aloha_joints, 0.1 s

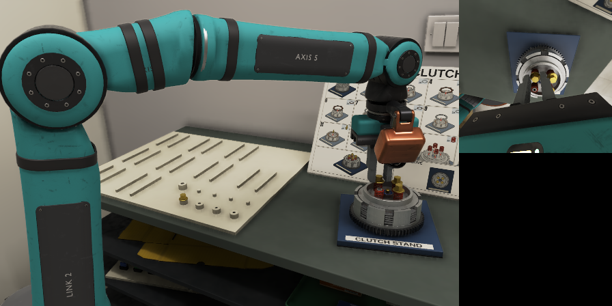R joints 48 2 98 0 81 113, 474 -454 963, 0 0 -100, 33 -94 0, 20. Camera -292 -443 1312, 86 35 -37, 35 -94 -6
[0.832, 0.031, 1.702, -0.001, 1.409, 1.968, 0.18]

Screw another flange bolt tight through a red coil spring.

[0.831, 0.031, 1.700, -0.001, 1.412, 1.968, 0.23]
